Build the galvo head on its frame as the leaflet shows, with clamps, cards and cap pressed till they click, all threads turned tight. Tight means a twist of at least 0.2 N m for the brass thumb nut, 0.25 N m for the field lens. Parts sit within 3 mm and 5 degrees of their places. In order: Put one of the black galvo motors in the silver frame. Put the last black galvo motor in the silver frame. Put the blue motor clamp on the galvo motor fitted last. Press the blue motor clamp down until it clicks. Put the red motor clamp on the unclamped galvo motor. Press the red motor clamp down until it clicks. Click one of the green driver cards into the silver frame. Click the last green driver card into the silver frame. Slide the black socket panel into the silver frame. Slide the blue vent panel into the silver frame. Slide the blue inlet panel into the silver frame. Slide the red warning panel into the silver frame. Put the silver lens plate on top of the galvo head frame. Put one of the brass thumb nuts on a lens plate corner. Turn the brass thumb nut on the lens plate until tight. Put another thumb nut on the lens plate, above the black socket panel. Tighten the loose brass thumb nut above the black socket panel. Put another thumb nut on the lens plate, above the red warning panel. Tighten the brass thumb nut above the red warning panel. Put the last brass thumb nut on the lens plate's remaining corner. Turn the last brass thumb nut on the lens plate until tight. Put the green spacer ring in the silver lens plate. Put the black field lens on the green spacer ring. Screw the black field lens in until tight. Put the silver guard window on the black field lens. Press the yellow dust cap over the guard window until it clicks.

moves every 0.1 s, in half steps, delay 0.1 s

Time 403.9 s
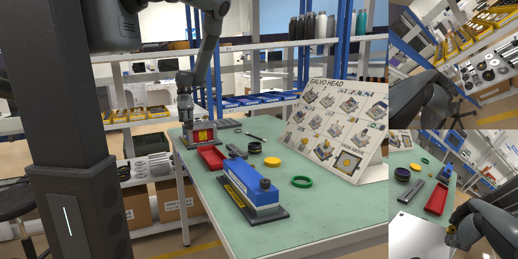C516 R491566506499600502495502400026t516525624i525568624m506568624r487540567e524451490 L352572531500600500545500411012t516468623i525439624m506439625r487460567e313486444

R499500503499470498500
hold
hold
hold
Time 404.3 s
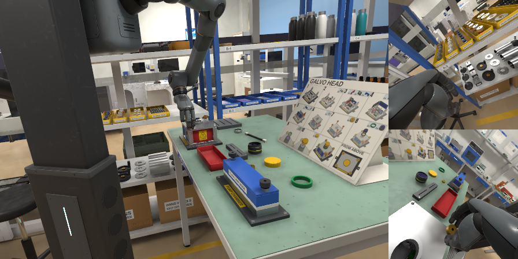C516 R491566507500600501523501403026t516525624i525568624m506568624r487541567e520451493 L352572531500600500545500411012t516468623i525439624m506439625r487460567e313486443

R499500498500504500500t500504500i500498500m500498500
R499500498500506500500t501506499
R500500500500506500500t502523493i499490498m500490497r500500498
R502500499500510500500t505538483i499482494m500483492r500500497
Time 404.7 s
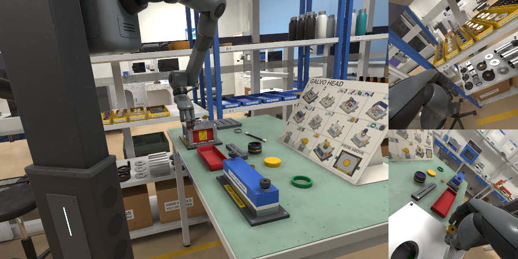C516 R491566506500600501520501402023t517527624i525567624m506567624r487541567e521452493 L352572531500600500545500411012t516468623i525439624m506439625r487460567e313486444

R501500497500522500500t505540480i499481493m500483492r500500497
R501500496500540500500t505534484i499484494m500485493r500500497
R500500494501570502500t504526489i499488496m500488495r500500497
R498500494501594502500t504519494i499492498m500491497r500500497
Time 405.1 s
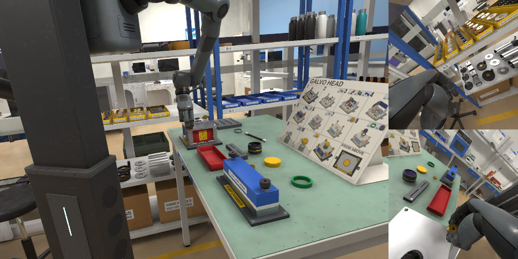C516 R491566507501600501498501400016t516532623i525563624m506564623r487541563e523453491 L352572531500600500545500411012t516468623i525439624m506439625r487460567e313486443

R498500492500608500500t503516495i500494498m500493498r500500497
R496500495500612500500t503513497i500496499m500495499r500500497
R496500495501614502500t502510497i500498499m500497499
R494500495501614502500t502509498i500499500r500501497
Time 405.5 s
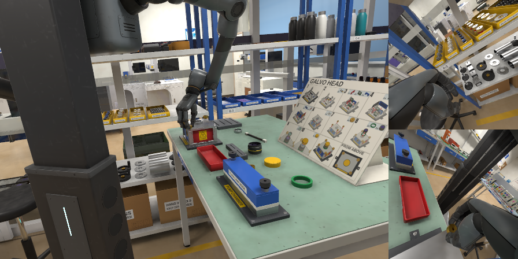C516 R491566506501600501435502424017t516530623i525563624m506564624r487541560e535455478 L353572531500600500545500411012t516468623i525439624m506439625r487460567e313486444

R495500497501614502500m500498499
R495500497501614502500t502513497i500496500m500496499
R495500497500614500500t502517495i500495499m500494498r500501499
R494500500500612500500t502516495
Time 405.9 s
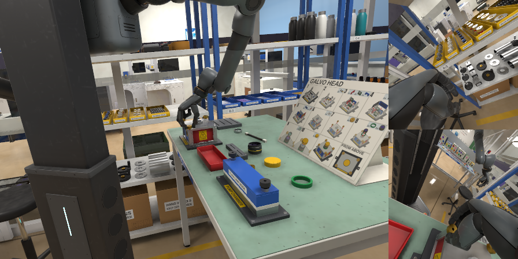C516 R491566506501600501400501497018t517530623i525564624m506564624r487542557e546455460 L353572531500600500545500411012t516468623i525439624m506439625r487460567e313486444

R494500502503614501500t502514496
R494500502502614499500t502512497i500497499m500495499r500501500
R494500502500614500500t502512497i500498499m500496499
R497500503500616500500t502511497m500497499
